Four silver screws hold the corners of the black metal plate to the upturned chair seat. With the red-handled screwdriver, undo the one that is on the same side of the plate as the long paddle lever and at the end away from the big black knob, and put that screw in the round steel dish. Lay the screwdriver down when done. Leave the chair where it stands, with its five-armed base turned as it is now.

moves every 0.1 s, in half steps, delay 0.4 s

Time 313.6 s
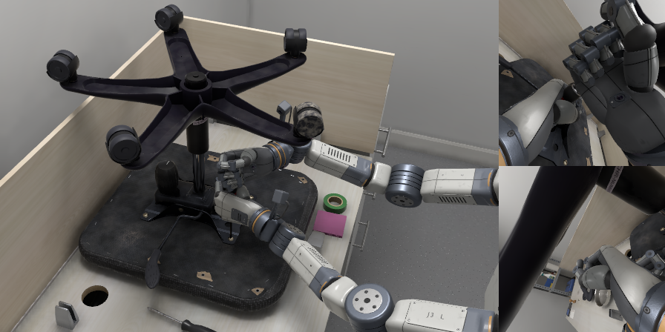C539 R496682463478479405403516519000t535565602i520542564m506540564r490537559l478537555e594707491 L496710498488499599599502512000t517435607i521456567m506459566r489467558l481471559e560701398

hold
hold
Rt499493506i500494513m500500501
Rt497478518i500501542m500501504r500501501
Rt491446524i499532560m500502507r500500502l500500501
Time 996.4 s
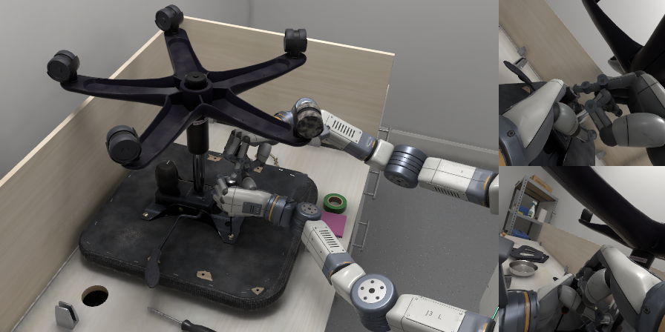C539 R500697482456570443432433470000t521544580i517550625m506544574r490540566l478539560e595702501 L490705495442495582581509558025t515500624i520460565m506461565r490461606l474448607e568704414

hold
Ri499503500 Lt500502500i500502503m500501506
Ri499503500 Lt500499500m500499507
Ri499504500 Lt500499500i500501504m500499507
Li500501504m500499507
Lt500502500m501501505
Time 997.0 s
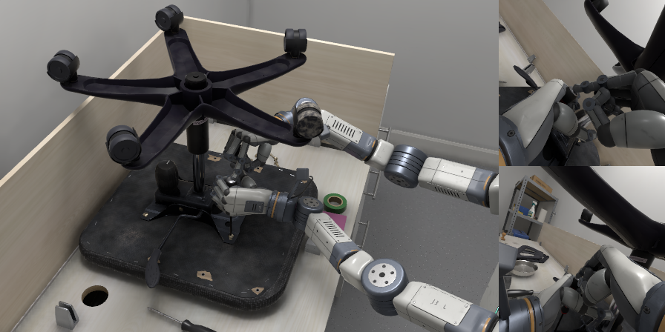C539 R500697482456570443432433470000t521544580i517550625m506544574r490540566l478539560e595702501 L489705494439495579578509562025t515500624i520460565m506461565r490461606l474448607e570704416

Li500502503m501503502
Lt499500500i500503501m500504499
Lt500498500i499504500
Li499504499m499502498
Lt500502500i498504500
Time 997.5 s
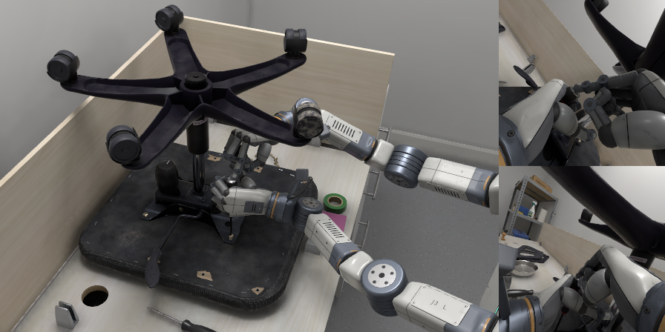C539 R500697482456570443432433470000t521544580i517550625m506544574r490540566l478539560e595702501 L489706494439495579578510561023t515501624i520463571m506461576r490461606l474448607e570704415

Ri499505501 Lt500502500i499503501
Lt500499500i499501504
Ri499505501 L502500500500502500500t500498500i501498505
L507500504500516500500i501496503
L511498507500532500500i502495502
R499504498 L517496506502550500500i502496501
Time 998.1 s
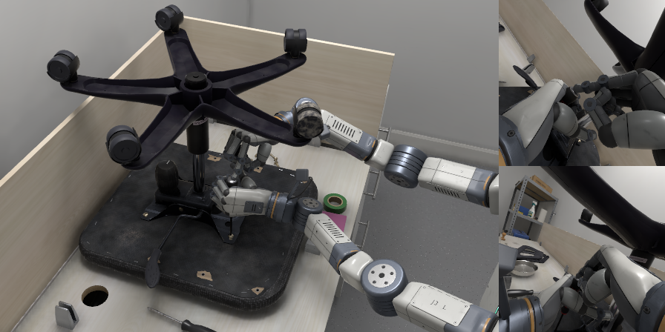C539 R500697482456570443432433470000t521544580i517550625m506544574r490540566l478539560e595702501 L489706494439495579579510561019t515502624i519469573m505465574r490461606l474448607e570704415

L527498509502568500500i501498498e451504408
L528500505500564500500i500500495
L520502503498546500500i499502494
L514500501500530500500i497503496
L510500500500526500500t500501500i497505498e497502487
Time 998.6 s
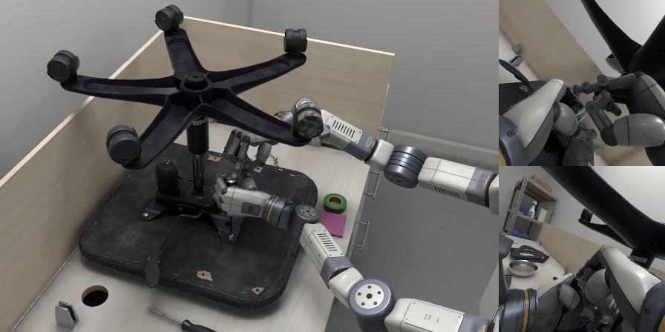C539 R500697482456570443432433470000t521544580i517551625m506544574r490540566l478539560e595702501 L492705496458494591590509542020t515499625i520464577m505465574r490461606l474448607e562707404

L510502500500524500500i497504498e498502491
L506504499498516500500t501500500i499504500
Ri499505501 Li501501503
Lt500499500i503499506
Li503497505
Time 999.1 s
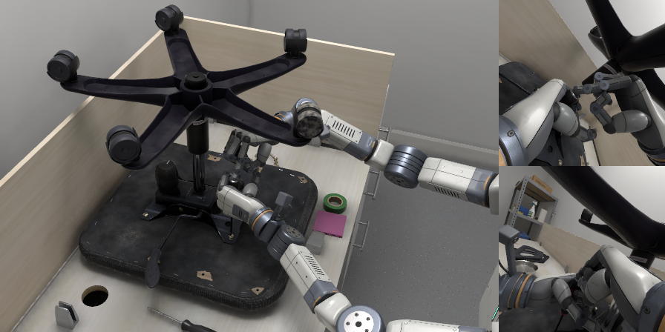C539 R500697482456570443432433470000t521544580i517550625m506544574r490540566l478539560e595702501 L499705497498494600600509502019t515500625i518466572m505465573r490461606l474448607e556707392

L500500500500500500500t499500500i503495502
Li502495501
Li500497501m500499499
Li499500495m500499495
R500502500i499503500 Lt501500500i498501494m500499495
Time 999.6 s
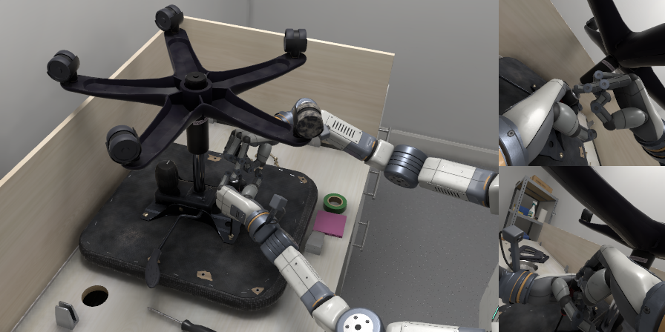C539 R500697482456570443432433470000t521544580i517551625m506544574r490540566l478539560e595702501 L500705496506495600599509495018t515499625i520467577m505465573r490461606l474448607e556707391

Li499501494m500499495
Lt500501500i499500494m500498496
Li499500494m500498496
Lt499500500i498500494m500498496
Lt500499500i499499495m500498496
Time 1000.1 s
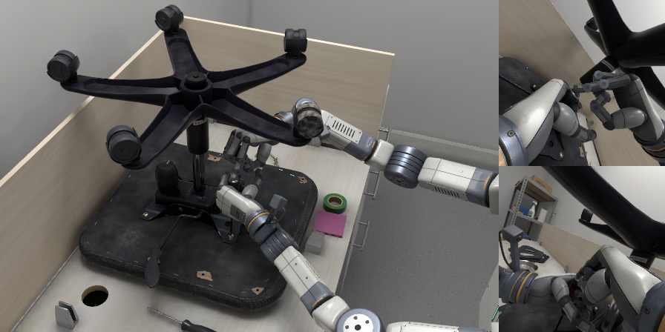C539 R500697482456570443432433470000t521544580i517551625m506544574r490540566l478539560e595702501 L500705496506495600599509495021t514500624i521464573m505464570r490461606l474448607e556707391

Ri499502500 Li500498497
Lt500501500i501497499m500497498
hold
hold
Ri500501500
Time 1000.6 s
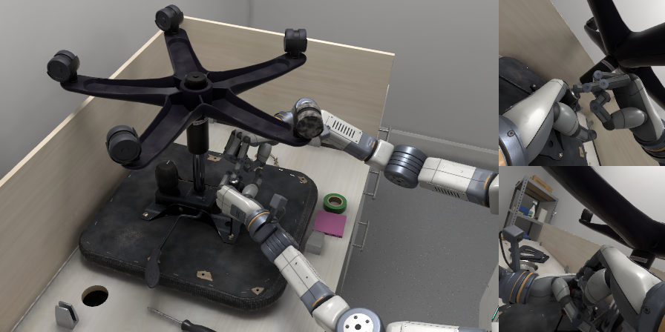C539 R500697482456570443432433470000t521544580i517551625m506544574r490540566l478539560e595702501 L500705497506495600599509495021t514500625i519464567m505464566r490461606l474448607e556707391

hold
L496500499502494500500
L492500500502482500500
L489502502500474500500
L487502501500470500500
L480500499502456500500
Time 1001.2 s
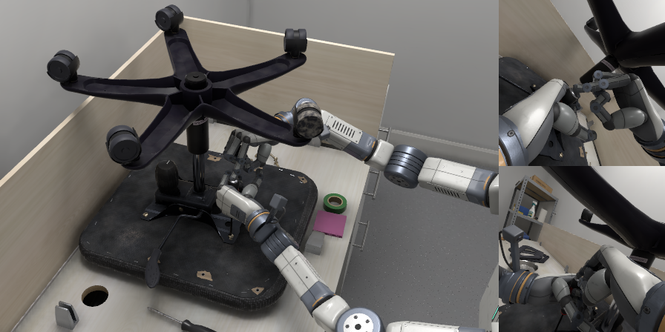C539 R500697482456570443432433470000t521544580i517551625m506544574r490540566l478539560e595702501 L500705497505495600599509495023t514501625i520462568m505463566r490461606l474448607e556707391

L472502497502436500500
Ri499501500 L474504496500436500500
L481504493498448500500
L483504494500458500500
L491502496502474500500
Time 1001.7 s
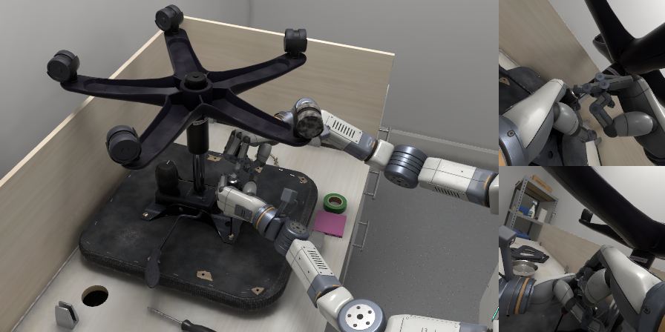C539 R500697482456570443432433470000t521544580i517551625m506544574r490540566l478539560e595702501 L496705497479494598597509521023t514501625i520462567m505463566r490461606l474448607e558706396

L497502497502490500500t500502500i501498498m500497499
L499502498502498500500t500501500m500497499
R498504500 Lt500499500i501498498m500496499
Lt501497500
Li500502503m500501506
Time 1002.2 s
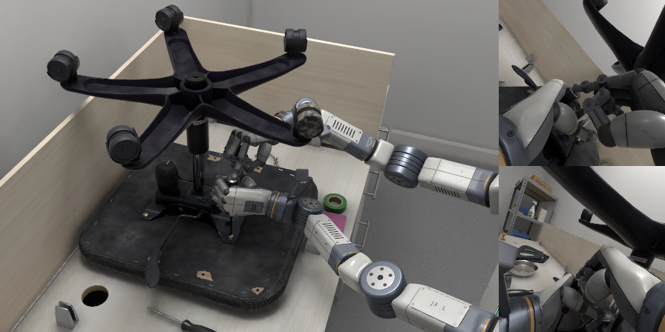C539 R500697482456570443432433470000t521544580i517550625m506544574r490540566l478539560e595702501 L489705494439495579578510561024t514501625i520461567m505463565r490461606l474448607e570704415

Lt500503499m500500506
Lt499503500m500500507
L500500502t499500500i500502503m500501505
Lt500497500m500503502
Lt501497500i500502503m500503500
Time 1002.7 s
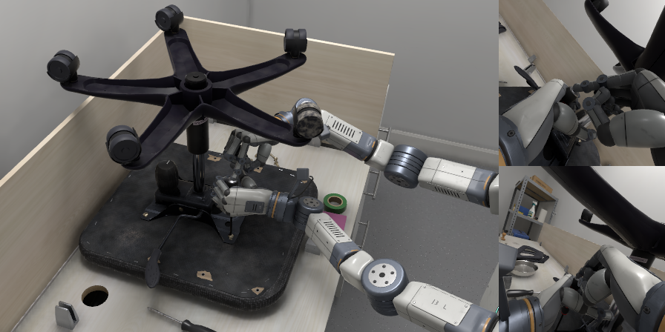C539 R500697482456570443432433470000t521544580i517550625m506544574r490540566l478539560e595702501 L489706494438495579578509562023t515500625i521462569m506462570r490461606l474448607e570704416

Ri499503500 Lt500502500i499502503
Lt500502500m500501499
Lt500499500
hold
Lt500498500
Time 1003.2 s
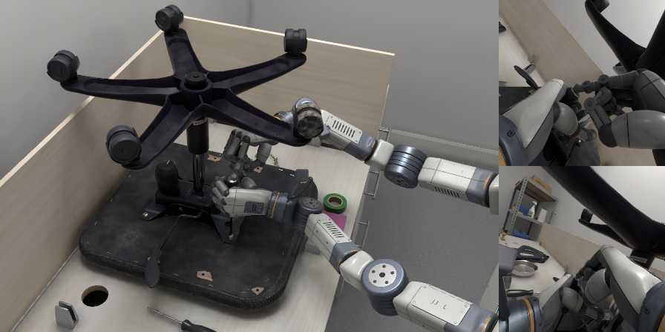C539 R500697482456570443432433470000t521544580i517550625m506544574r490540566l478539560e595702501 L489706494439495579578509562021t515502625i520466574m506465573r490461606l474448607e570704416

Lt500501500
Lt500501500i501500499
L500500502500502500500
Ri499503500 L505498503500516500500t500499500i502499498
Ri499503500 L511498507500532500500i501499499
R499502498 L517498506500548500500
Ri499504500 L525498508500566500500t500501500i498500501e448504409
L525500506500564500500t500501500i497501502e463494425
R500504498 L520502501500548500500
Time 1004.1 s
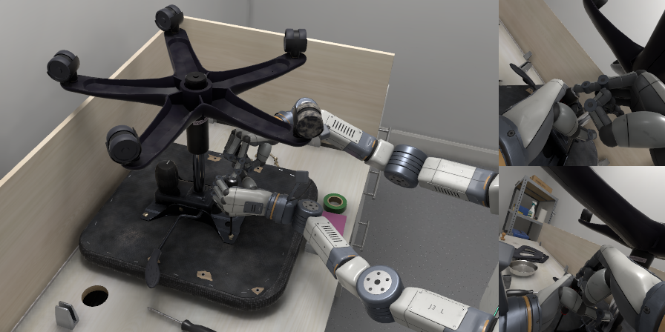C539 R500697482456570443432433470000t521544580i517550625m506544574r490540566l478539560e595702501 L491705495448494585585509552020t515500625i521465573m506465573r490461606l474448607e565706409

L516502502500534500500i498502502
L512500501500528500500t500499500e496502485
R498502500i499505501 L508500500500520500500t500499500i501502500e496500491
L504500501500510502500t500501500i503500498e499500496
R498504500 Lt500501500i503499497
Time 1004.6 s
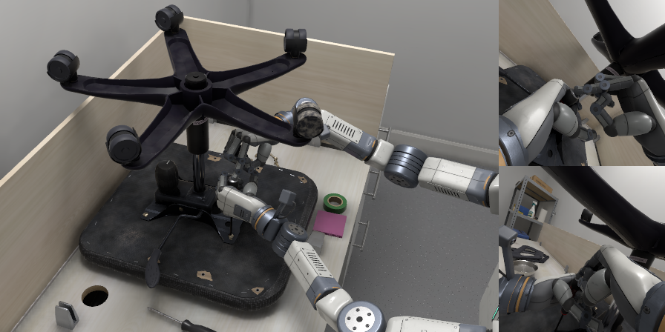C539 R500697482456570443432433470000t521544580i517549625m506544574r490540566l478539560e595702501 L498705497491494599599509510020t515500625i519465575m506465573r490461606l474448607e557707394

Ri499505501 L500500500t500500499i503498498
Ri499505501 Lt500499500i502497499
R498502500 Li500497499
Lt500501500i498498500
L500500500500500500500i498499497m500498497
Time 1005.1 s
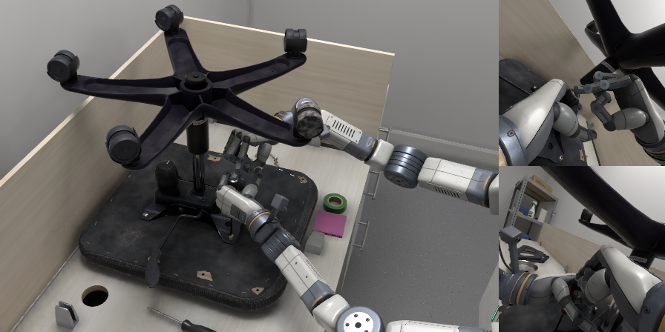C539 R500697482456570443432433470000t521544580i517550625m506544574r490540566l478539560e595702501 L500705497503494600599510497020t515501625i521466573m506465573r490461606l474448607e556707391

Lt500499500i498500494m500499495
Ri499505501 Lt500499500i497500493m500499495
Li497500493m500499494
R500502500 Lt500502500i498500494m500499495
Lt500501500i500499496m500499495
Li503498498m500498496
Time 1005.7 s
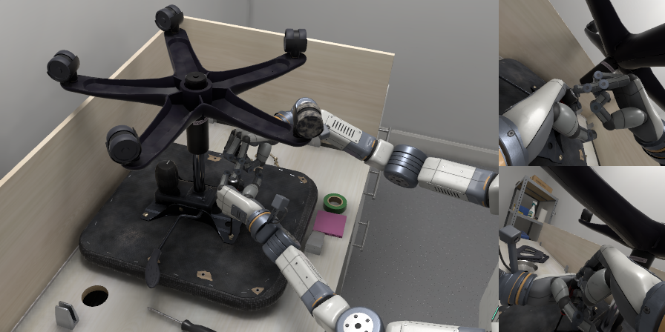C539 R500697482456570443432433470000t521544580i517550625m506544574r490540566l478539560e595702501 L500705497503494600599510497022t515501624i520463571m506464571r490461606l474448607e556707391

Ri499503500 Lt500499500i503496501m500497498
Li503495502m500496500
R500502500 Lt500501500i503495502m499495502
hold
Ri500502500
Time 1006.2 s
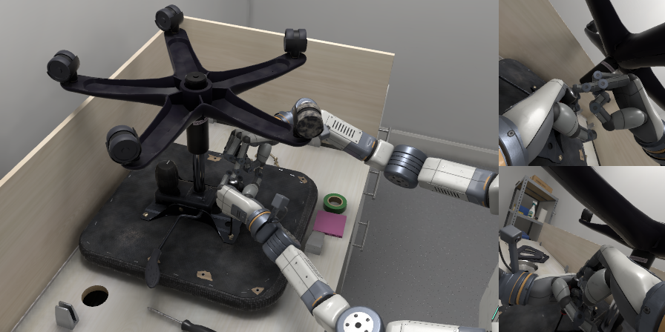C539 R500697482456570443432433470000t521544580i517552626m506544574r490540566l478539560e595702501 L500705497503495600599510497022t515501624i519463565m506464565r490461606l474448607e556707391

Ri500501500
hold
hold
Ri500501500 L496500501500492500500
Ri500500499 L491500502500478500500
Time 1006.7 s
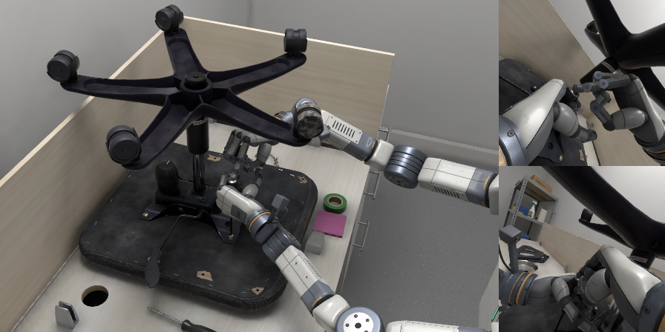C539 R500697482456570443432433470000t521544580i517552626m506544574r490540566l478539560e595702501 L500705497503494600599510498027t515502624i523459569m505460568r490461606l474448607e556707391

L487502503500468498500
L479502501500452498500
R498504500 L472504497500436500500t500502500i498500495m501499496
L474504496498436500500t500499500i498500494m501500493
R500502500 L479504493499448498500t500498500i498500494m502500493
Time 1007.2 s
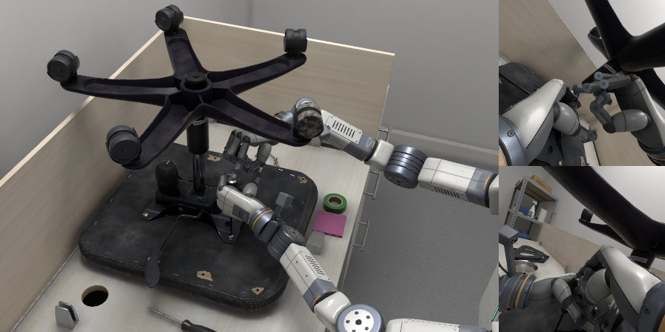C539 R500697482456570443432433470000t521544580i517551625m506544574r490540566l478539560e595702501 L498705497492494600599510508027t515502624i523459569m505460568r490461606l474448607e556707392

L483504494500456498500i498499494m501499493
R498504500 L491504496502472500500t500503499i498499494m501498495
Lt500503499i498498496m499497498
Ri499504500 Lt500500499i499497498m498495501
hold
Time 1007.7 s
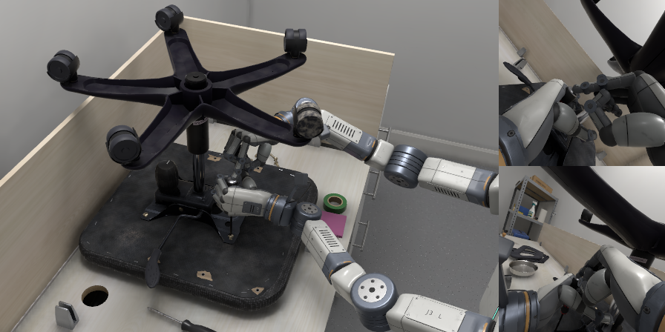C539 R500697482456570443432433470000t521544580i517549625m506544574r490540566l478539560e595702501 L490705495442496581581510558023t515500625i521461564m507462563r490461606l474448607e568704413

hold
Ri499504501
Lt500498501i500502503m500501505
Lt500499501m500500506
Ri499505501 Li500502503m500499507
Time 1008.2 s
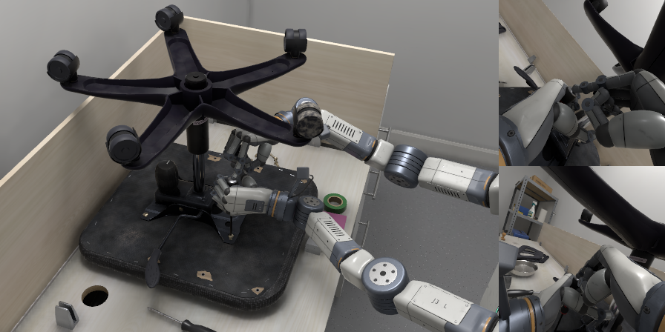C539 R500697482456570443432433470000t521544580i517549625m506544574r490540566l478539560e595702501 L489705494438495578578510562025t515501624i519460564m505461565r490461606l474448607e570703416

Li500502502m501499507
Lt500503500i500502502
Li499503502m501503503
Lt500501500i499503501m500504500
Lt500498500i499503501m499504498
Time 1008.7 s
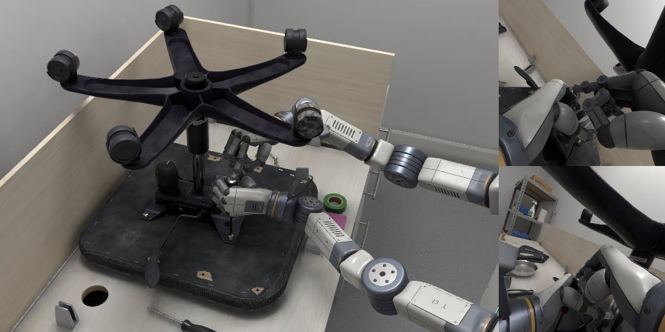C539 R500697482456570443432433470000t521544580i517550625m506544574r490540566l478539560e595702501 L489705494438495578578509562023t515500624i519462568m505461571r490461606l474448607e570704416

Li499502502
Lt500501500i499502503
Lt500501500i500501504
Lt500499500i500500505
Ri499504500 Lt500499500i501499504
